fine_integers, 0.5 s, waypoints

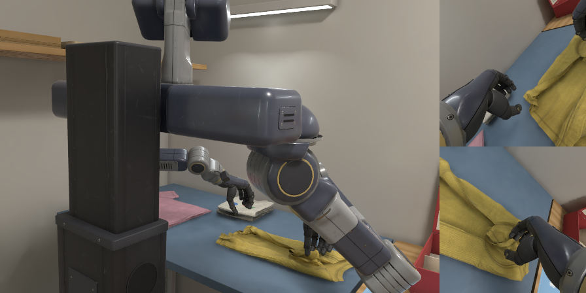R 470 -117 40, -21 0 -98, 98 0 -21, 30, tips 15 25 124, 21 70 125, 4 69 125, -12 70 121, -28 72 109. L 516 153 91, 25 -8 -96, -89 36 -26, 36, tips 15 -21 124, 21 -72 126, 4 -72 125, -12 -73 122, -28 -75 110. Base. Camera -490 -507 484, 79 60 -16, 61 -79 4
47017,-11686,3993,-21098,-21100,2298,2999,1517,2451,12425,2087,6959,12530,401,6940,12501,-1229,7015,12128,-2783,7182,10894,51551,15339,9147,-16559,24554,-3115,3584,1484,-2146,12444,2086,-7231,12553,414,-7227,12519,-1250,-7285,12169,-2773,-7467,10950,0,0,0

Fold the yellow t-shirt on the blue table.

40084,-12934,3902,-20979,-21318,2189,3031,1517,2488,12439,2084,6954,12532,391,6991,12485,-1268,6935,12184,-2775,7188,10891,47063,17037,9708,-9161,29588,-1559,3579,1499,-2141,12441,2084,-7237,12550,417,-7234,12516,-1247,-7291,12165,-2769,-7485,10950,-8,2,0
